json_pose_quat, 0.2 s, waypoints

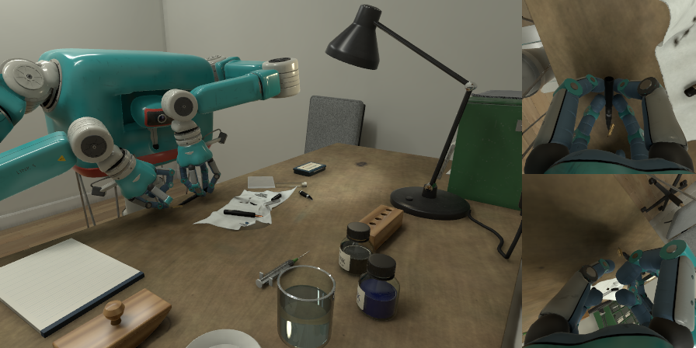R 312 -121 25, 2 63 -78, 3 78 63, 6, tips 0 0 123, 19 0 91, 0 20 91, -19 0 91. L 314 -10 26, 8 19 -98, 81 55 17, 15, tips 0 14 122, 14 0 122, 0 -14 122, -14 0 122. Camera 930 -500 315, -63 72 -31, 75 66 -1
{"right": {"position": [0.312, -0.121, 0.025], "rotation": [0.006, 0.019, 0.943, 0.333], "gripper": 0.006, "thumb": [0.000, 0.000, 0.123], "index": [0.019, 0.000, 0.091], "middle": [0.000, 0.020, 0.091], "ring": [-0.019, 0.000, 0.091]}, "left": {"position": [0.314, -0.010, 0.026], "rotation": [0.011, -0.460, -0.882, -0.104], "gripper": 0.015, "thumb": [0.000, 0.014, 0.122], "index": [0.014, 0.000, 0.122], "middle": [0.000, -0.014, 0.122], "ring": [-0.014, 0.000, 0.122]}}

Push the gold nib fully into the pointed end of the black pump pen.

{"right": {"position": [0.313, -0.121, 0.026], "rotation": [0.003, 0.008, 0.943, 0.333], "gripper": 0.007}, "left": {"position": [0.313, -0.010, 0.026], "rotation": [0.013, -0.456, -0.883, -0.106], "gripper": 0.000, "thumb": [0.000, 0.008, 0.119], "index": [0.008, 0.001, 0.119], "middle": [-0.001, -0.008, 0.119], "ring": [-0.008, 0.001, 0.119]}}
